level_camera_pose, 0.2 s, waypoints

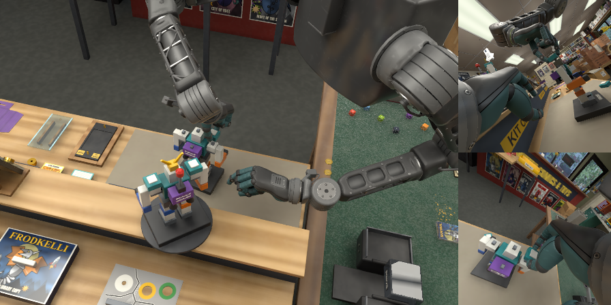R 2 766 743, 0 100 1, 45 -1 89, 13, tips 15 26 124, 16 65 126, 6 45 63, -10 43 56. L 68 849 628, -75 65 12, 64 76 -11, 21, tips 14 -21 125, 16 -72 126, 6 -43 75, -10 -40 66. Base. Camera 979, 4 75 66, 100 -6 0
R500691436500600501545499589013t500500500i500500500m500500500r500500500 L517712407425565512564576489021t500500500i500500500m500500500r500500500 B500500500

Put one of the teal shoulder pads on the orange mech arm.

R500693436500600500542500591000t501517495i502483495 Lt500501500i500501500
